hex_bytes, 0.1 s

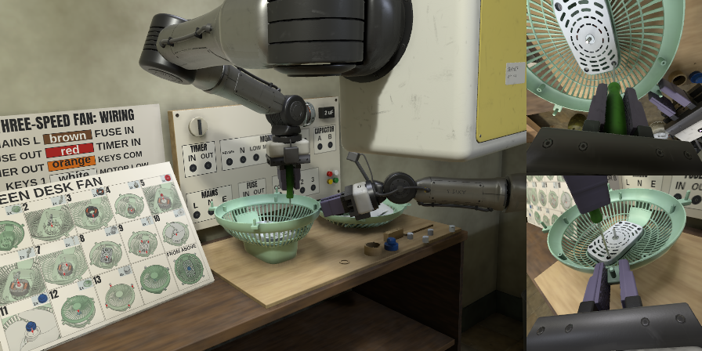R 137 298 1027, -95 26 19, 20 0 98, 16. L 48 235 1029, 0 100 0, 99 0 16, 21. Base. Camera 431, -1 20 98, 100 6 0

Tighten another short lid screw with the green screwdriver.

800800800800800800E7E7FE7FA7FF81080C54FDCC800800800
